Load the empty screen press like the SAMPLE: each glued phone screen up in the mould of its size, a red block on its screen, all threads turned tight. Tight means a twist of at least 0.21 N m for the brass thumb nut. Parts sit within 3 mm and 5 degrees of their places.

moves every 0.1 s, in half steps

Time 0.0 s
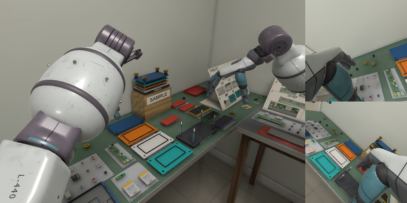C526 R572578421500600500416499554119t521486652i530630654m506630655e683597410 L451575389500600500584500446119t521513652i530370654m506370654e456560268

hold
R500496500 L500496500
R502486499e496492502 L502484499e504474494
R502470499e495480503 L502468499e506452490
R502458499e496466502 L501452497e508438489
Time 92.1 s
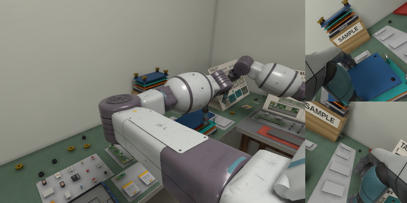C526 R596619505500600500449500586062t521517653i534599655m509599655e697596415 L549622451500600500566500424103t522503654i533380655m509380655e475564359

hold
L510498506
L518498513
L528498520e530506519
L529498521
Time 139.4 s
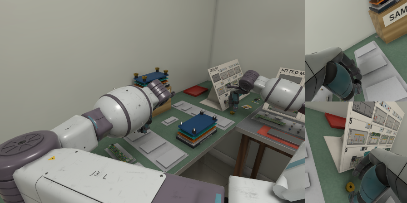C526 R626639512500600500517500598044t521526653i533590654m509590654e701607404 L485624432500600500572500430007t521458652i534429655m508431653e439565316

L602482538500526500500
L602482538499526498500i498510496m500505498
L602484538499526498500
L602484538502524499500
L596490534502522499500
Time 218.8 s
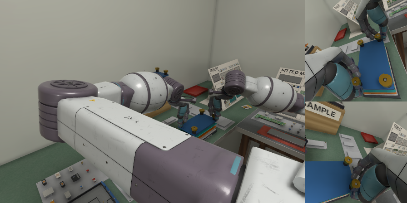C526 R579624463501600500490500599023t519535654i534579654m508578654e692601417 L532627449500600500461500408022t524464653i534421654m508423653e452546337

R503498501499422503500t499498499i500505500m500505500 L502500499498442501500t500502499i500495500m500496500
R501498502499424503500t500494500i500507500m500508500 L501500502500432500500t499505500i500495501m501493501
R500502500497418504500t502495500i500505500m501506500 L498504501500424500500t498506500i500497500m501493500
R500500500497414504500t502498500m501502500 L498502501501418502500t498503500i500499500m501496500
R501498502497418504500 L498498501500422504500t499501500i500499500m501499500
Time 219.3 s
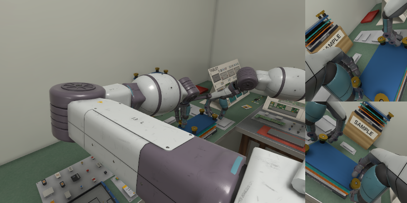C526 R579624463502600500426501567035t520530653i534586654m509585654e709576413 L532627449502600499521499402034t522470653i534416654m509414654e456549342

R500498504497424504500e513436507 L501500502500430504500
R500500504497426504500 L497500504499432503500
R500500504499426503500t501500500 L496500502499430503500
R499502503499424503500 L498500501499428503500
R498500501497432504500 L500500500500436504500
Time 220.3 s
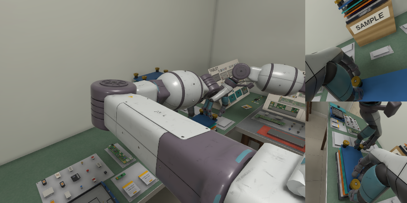C526 R579624463500600500401500487034t521530653i534586654m509585654e703581417 L532627448500600500584500446035t522470653i534415655m509414654e471552357

hold
R501502502 L499500503
L496500502
L498500501
hold
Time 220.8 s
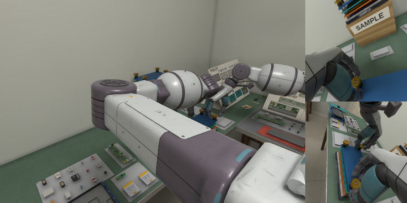C526 R579624464500600500401500487034t521530653i534586654m509585654e703581417 L532627449500600500584500446035t522470653i534415655m509414654e471552357

hold
Li500501500
Lt500497500i500504500m500503500
Lt500493500i500507500m500507500
Lt500490500i500510500m500510500
Lt500490500i500505500m500510500
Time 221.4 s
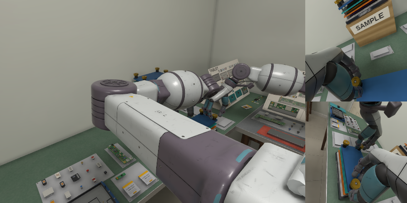C526 R579624464500600500401500487034t521530653i534586654m509585654e703581417 L532627449500600500584500446023t522464653i534422655m509421654e472552357

Lt500503500m500499500
Lt500493498i499504499m499503498
Lt501481494i498510497m499509496
Lt503472490i498514495m499513494
L500500500500530500500t502479493i498510496m500509496
L500500500500574500500m500509496
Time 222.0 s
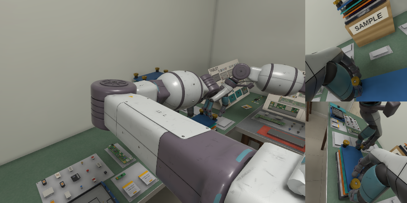C526 R580624464500600500401500487034t521530653i534586654m509585654e703581417 L532627449500600499580500440019t523462652i534424654m509423654e470552356

L497498499501600497500t501477492i498511496m500511496
L497498499501606497500t500474491i498514495m499512495
L500498500502578499500t499472490i498515495
R503502501 L500498500504536498500m499512495
L500498500501510497500
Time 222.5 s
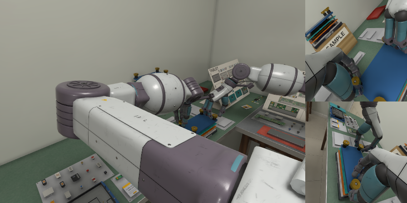C526 R579624464500600500401500487034t521530653i534586654m509585654e703581417 L532627449499600500522500403018t525462652i534423654m508423653e457548343

Lt498472490
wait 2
Lt497473490
hold
L500496500
hold
Lt496473490
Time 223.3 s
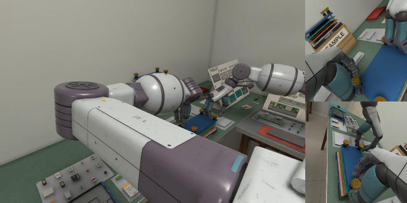C526 R580624464500600500401500487034t521530653i534586654m509585654e703581417 L532627449500600500522500402018t524462653i534423654m508423654e456548343

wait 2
Rt500502500i500498500m500499500
Rt500505500i500495500m500495500
Rt500508500i500492500m500492500 Lt495473490
Rt500510500i500490500m500490500
Rt500499500i499500500m500501500
Rt501507498i499498499m500498498
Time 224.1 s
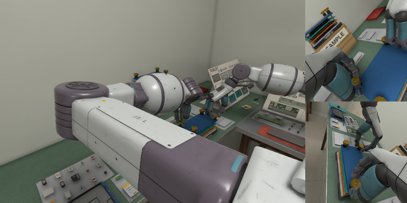C526 R579624464500600500401500487022t521536654i534578655m509579655e703581417 L532627449500600500522500402018t524462653i534423654m508423654e457548343

Rt502517494i498494497m499493496
Rt502519494i499492497m499491496 Lt494473490
R500498500500510500500t501519494i499490497m499490496 L499496498500508500500
R500498500502536499500m500490497 L499496498500526500500
R499498498502560499500 L499496498500544500500
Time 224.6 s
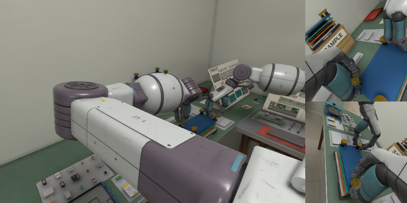C526 R580624464500600500400500498018t521539652i535578654m508577653e705578416 L532627449500600499515500401018t524462653i534424654m508423654e456548342

R499498498502572499500m500493498e536432486 L497496499502550499500
R500498500501572502500t505521494i497489497m500490496e525454487 L496498500501550497500
R499498503501572502500t507525492i497488496m499488495 L496498500499550498500t492473490i498512496
R499498503502574499500t507526491i497488496m499487495e500518496 L498498501500538500500
R499498503502578499500t507520494i498491497m500491496 Lt499475490i497515494m501511495
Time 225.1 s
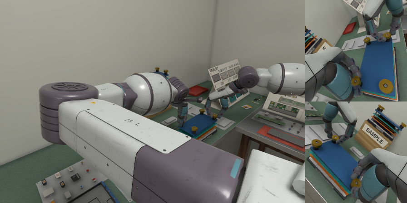C526 R580624463500600499416500554017t519539652i534577654m508577653e710570414 L532627449500600500477500403017t519461652i535423655m508424653e452547338

R499498503502584499500t507522493i497490497m500490496
R499498503502592499500t507526491i497488496m500489495 L503500501499502498500
R499498503504598498500t507528490i497487496m499488495
R500498504503600496500
R500498504500588496500
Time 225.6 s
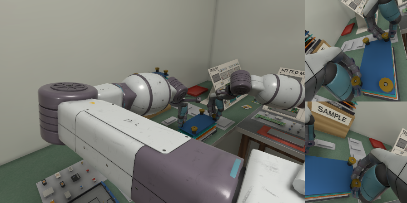C526 R579624463498600500480500598017t517539652i535576654m508577653e695598416 L531627449500600500473500404017t519461652i535423654m508424653e452547337

R501498502500554496500t512528490
R498498501
Rt514528490i497487495m500492497 L504498500t500474491m500509496
hold
Rt510519495i498491497m500495498 L504498500500504500500t500483495i498510497m500506498
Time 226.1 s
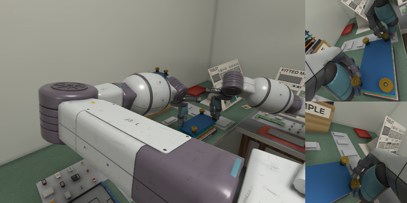C526 R580624463499600500513500599015t515540652i534577654m508573652e686605418 L532627449500600500473500404017t520461652i535424654m508425653e452547337

R497498504499504498500t502504499i500498499m500499499 L504498500500508500500t500496499i499502499m500502499
R496498502500508500500t500499500i500501500m500500499 L504498500500510500500t500501500i500499500m500499500
Rm500501500
Rt501500500i500501500m500501500 Lt499500500m500499500
R498500501499500498500i500501500m500501500 L502500499i500499500m500499500
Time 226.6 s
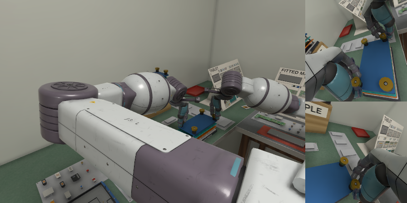C526 R580624464499600501517499599020t513536652i534578654m508575652e684606419 L532627449500600500469500405022t520465652i535422654m508422654e452546337

R498496501t502498500i500504500m500504500 L502500499500496500500t499502499i500496500m501497499
R497488499t505494500i500506500m500509501e498488510 L499498498500482500500t500505500i500494500m501493500
R500478500t508494501i500506501m501510502e503472514 L499496498500464500500t501506500i499495500m501493500
R504470503t507496501m501506502e507462519 L499496498500442500500t502503501i499497500e511518512
R504468504t503499501m501502501e510456520 L500498500500426500500m500499501
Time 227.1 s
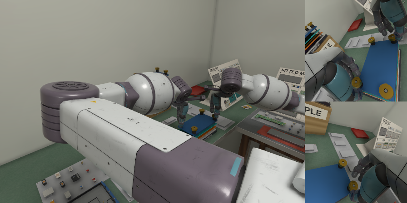C526 R580620464500600501517499599035t520530653i534585655m508585654e684601422 L532626449501600500494500400035t520470652i534416654m509414654e453547339

R516470519500498500500t501501500i499500500e526440516 L501502502498412501500t501499501
R533472539500498500500e545430504 L501498502499400503500i500499500
R549478553498498501500 L503500501499394503500
R557482559498496501500 L504500503500392504500
R556484557 L504502500497418504500
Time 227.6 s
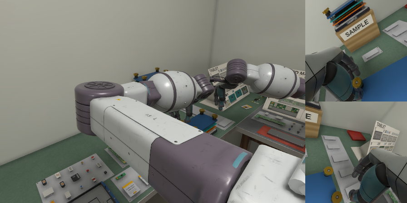C526 R589613474501600500515500599034t521531653i533585655m509585655e695586422 L532626449502600500574499433034t521469653i534415654m509415655e466552352

R553482556501496502500 L502502499498460505500
R540486543 L497500499
R525494528 L496500497499500503500
R514502515
L500500500
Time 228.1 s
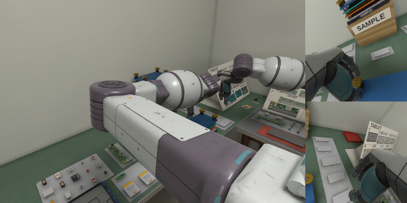C526 R598611483500600500513500599034t521531653i533585655m509585655e703575419 L532626448500600500585500447034t521469653i534415654m509415655e471553356

hold
hold
hold
hold
hold
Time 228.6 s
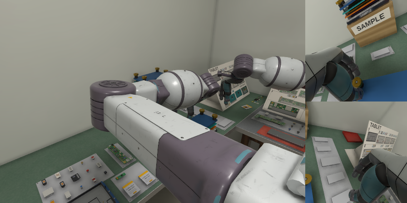C526 R598611484500600500513500599034t521531653i533585655m509585655e704574419 L532626449500600500584500446034t521469653i534415654m509415655e471553356

R497498499 L500502500
hold
hold
hold
Lt500497500i500501501m500503500
Lt500494500i500504501m500506500
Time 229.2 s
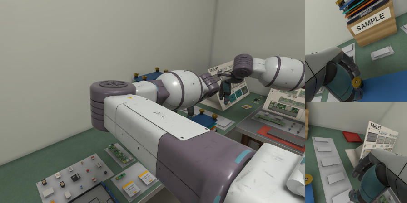C526 R598611484500600500513500599034t521531653i533585655m509585655e703575419 L532626449500600500584500446033t521469653i534415655m509415655e471553356

Lt500491500i500508500m500509500
Lt500490500m500506500
Lt500501500i500507500m500506500
Lt501493498i499504499m500504498
Lt502480494i498509497m500509496
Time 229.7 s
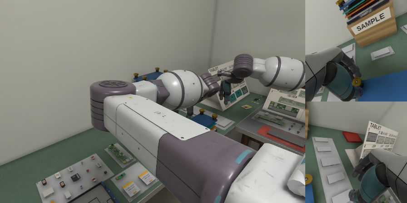C526 R598611484500600500513500599034t521531653i533585655m509585655e703575419 L532626449500600500584500446022t521465654i534422655m509424655e471553356

Lt504468489i498513495m499512494
L500500500500504500500t504466488i498514495m499513494
L501498502500516500500t505467488i498516495m499514494
L499498503500532500500
L499498503500548500500
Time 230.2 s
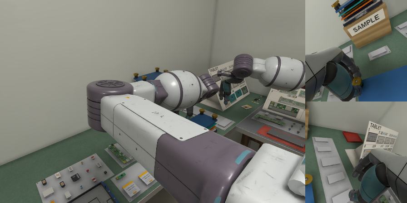C526 R598611483500600500513500599034t521531653i533585655m509585655e703575419 L532626448500600499578500437017t520462653i534422655m509426654e469552354

L502498504502558499500i497516494
L502498504501562497500
L504498503501558497500i497518494m500510496
L504498503501536497500
L504498503t497468488m500508496
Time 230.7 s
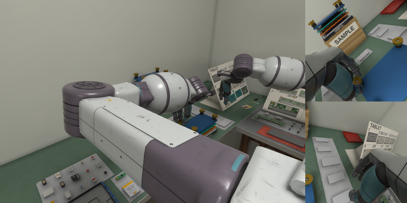C526 R598611483500600500513500599034t521531653i533585655m509585655e703575419 L531626448500600500541500409015t527461653i535422655m508429653e459549346

R503502501
hold
R500500500 L504498504500502500500t496478492i497513496m500506497
R496500500500496500500 L504498504500506500500t499494498i499504499m500502499
R491500500500490500500 L504498504500510500500t500501500i500499500m501500500
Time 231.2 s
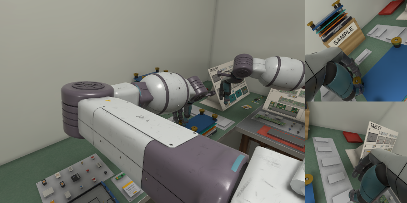C526 R597611483500600501512500599034t521531653i533585655m509585655e703575419 L531626448500600499540500408016t527462653i534421655m507429653e459549345

R487498500500482500500 Lm500499500
R483498497500474500500 Li500499500m500499500
R480500497500468500500 Lt499500500i500499500m500498500
R481502498498464501500e517468494 L504498500t499502500i500496500m500496500
R481502498498462501500e520456495 L503488501t497506499i500494499m501489500
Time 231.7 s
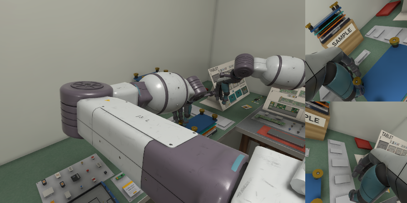C526 R593611483501600501491499600034t521531653i533585655m509585655e705571418 L531626449500600499537500407021t528464654i535420655m507426654e459549345

R483502497499462503500e519458493 L503478501502498499500t495507499m502487500
R482504496499462503500e516468492 L504468498500492500500t496503500i499498500m502489501
R481502498501462502500 L506462495500484500500t497500500m501497500
R479504497501462502500 L510470488500474500500m500502500
R479508497499460503500 L513486482500466500500
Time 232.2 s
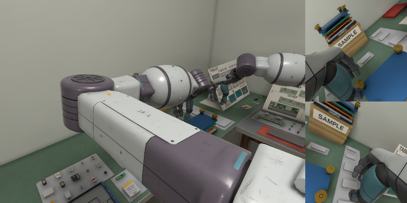C526 R588611482501600501457500590034t521531653i533585655m509585655e708565417 L533619448500600500544500410036t522470653i534415655m509413654e460545346

R477506498499460503500 L518492482498464501500t499500500
R477504498498462501500 L520494481498462501500
R476506497498462501500 L517496480498462501500
R474506497499462503500 L517498480498464501500
R474504497499462503500 L518498482498464501500e532514528
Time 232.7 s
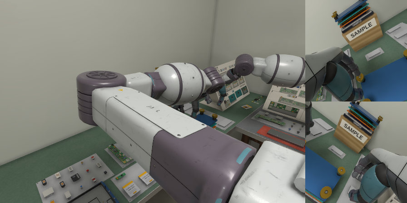C526 R581613481500600500426500567034t521531653i533585655m509585655e706569418 L537617442501600500574500432034t521469653i534415655m509415654e467545353

R476504497498462501500 L518500482498462501500
R476506497500462500500 L516502483498462501500
R476506497500462500500 L515502486498462501500e533488526
R478506496498462501500 L513504487498462501500e539474528
R479504497498462501500 L513504487499464503500e535486525
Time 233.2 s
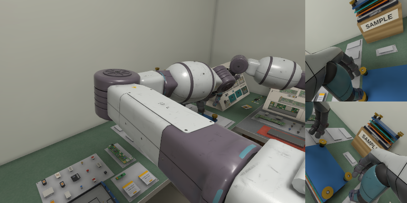C526 R575614480501600500407500537034t521531653i533585655m509585655e699579421 L541617438501600500592499462034t521469653i534415655m509415654e475545359

R479506497498462501500 L513508487498464501500
R479508497500462500500 L512512487498464501500
R478506500500462500500 L512512487498468501500
R479510497500464500500 L512512487498474501500
R479512497500468500500 L511510490500482500500
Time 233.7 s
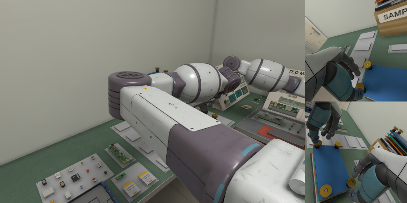C526 R570616479500600500400500503034t521531653i533585655m509585655e689588425 L544620435500600500600500491034t521469653i534415655m509415654e482550364

R480512497500472500500 L509508491500488500500
R485510496498480501500
R490508498499488498500
hold
hold
